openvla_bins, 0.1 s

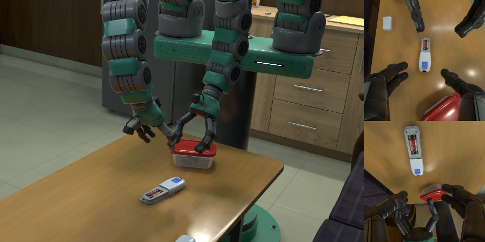R -59 57 1295, 27 68 68, -76 -29 59, 66, tips 0 -42 142, 12 41 142, -12 41 143. L 20 64 1354, -43 89 -13, -77 -28 58, 66, tips 0 42 146, 12 -41 146, -12 -41 146. Camera 688, 6 -93 -37

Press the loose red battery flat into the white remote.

done
